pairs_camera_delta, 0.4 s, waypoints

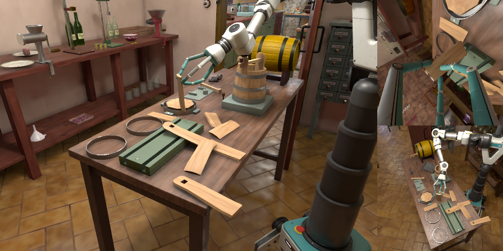R -22 -178 1081, -76 65 1, 58 68 -44, 34, tips 0 -32 199, 5 3 194, -27 17 200. Base. Camera 517, 0 -89 -45

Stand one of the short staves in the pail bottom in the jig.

position x=-67 y=-60 z=+127 rotation rx=-0.6 ry=+25.3 rz=+14.9 grip=-15 thumb thumb_x=+1 thumb_y=+14 thumb_z=-3 index index_x=+0 index_y=+0 index_z=+0 middle middle_x=+13 middle_y=-19 middle_z=-5 | base forward=+0 left=+0 turn_left=+0.0
